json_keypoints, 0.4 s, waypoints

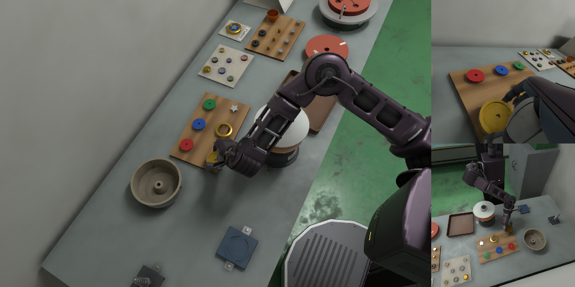R 561 -17 54, 28 20 -94, 57 -82 0, 34, tips 13 7 105, 13 70 106, 5 38 53, -8 34 48, -18 34 43. Base. Camera 297 310 901, 30 -38 -87, -87 -48 -9
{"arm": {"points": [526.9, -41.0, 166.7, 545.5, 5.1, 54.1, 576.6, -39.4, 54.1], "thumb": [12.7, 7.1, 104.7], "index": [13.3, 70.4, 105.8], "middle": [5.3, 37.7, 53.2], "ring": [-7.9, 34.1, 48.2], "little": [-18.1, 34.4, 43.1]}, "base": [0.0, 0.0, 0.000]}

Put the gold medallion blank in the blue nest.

{"arm": {"points": [515.5, -29.4, 170.9, 523.6, 14.0, 57.5, 555.0, -9.5, 57.6], "thumb": [13.7, 20.8, 103.7], "index": [14.1, 57.4, 104.7], "middle": [5.3, 37.7, 52.2], "ring": [-8.9, 35.1, 47.2], "little": [-18.1, 35.4, 43.1]}, "base": [0.0, -0.1, 0.000]}
